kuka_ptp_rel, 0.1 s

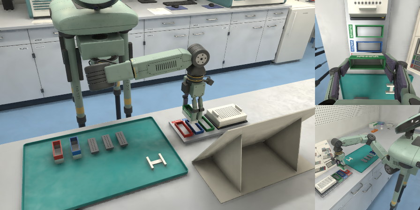R joints 20 115 -77 97 -63 99 -9, 624 262 1005, -1 -1 -100, 100 1 -1, 84. Torso joints 605. Base. Camera 1384 -218 1600, -77 33 -54, 38 92 3

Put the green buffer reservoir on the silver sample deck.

PTP_REL {A1 -3.24, A2 -0.09, A3 -1.42, A4 -2.35, A5 -0.56, A6 -0.28, A7 0.46}
GRIP(70.8)
